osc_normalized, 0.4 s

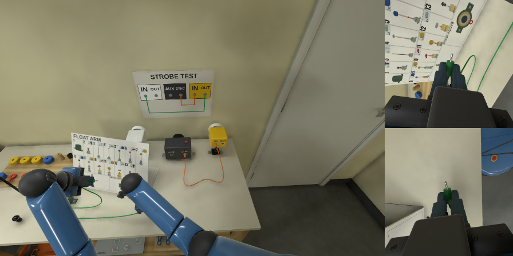R 425 162 82, 1 -15 -99, -100 -4 0, 12. L 479 395 241, 51 -3 -86, -86 0 -51, 12. Base. Camera 114 -5 841, 74 -4 -67, -5 -100 0

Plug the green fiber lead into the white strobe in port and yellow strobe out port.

[0.161, 0.059, 0.687, 0.156, -0.398, 0.298, 0.99, 0.070, 0.154, 0.411, -0.087, -0.257, 0.280, 1.00, 0.000, 0.000, 0.000]
